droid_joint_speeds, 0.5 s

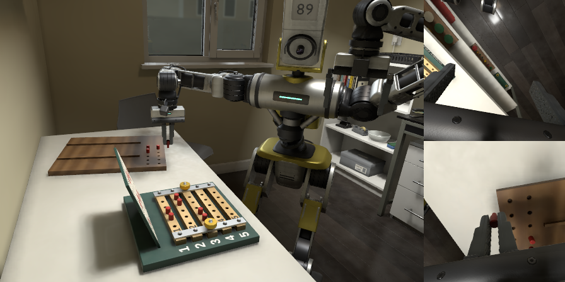R joints 85 96 -77 131 -84 96 -5, 281 -371 107, -1 0 -100, 65 -76 0, 11. L joints 149 47 -110 110 -45 101 -119, 317 191 322, 0 0 -100, 0 100 0, 110. Torso joints 286. Base. Camera 1116 202 486, -84 -41 -35, -45 89 4

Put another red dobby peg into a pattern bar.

[0.10, -0.88, -0.12, -0.24, -0.08, 0.04, 0.52, 1.00, -0.01, 0.01, 0.01, 0.01, -0.01, 0.00, 0.01, 0.00, 0.002, 0.000, 0.000, 0.000]
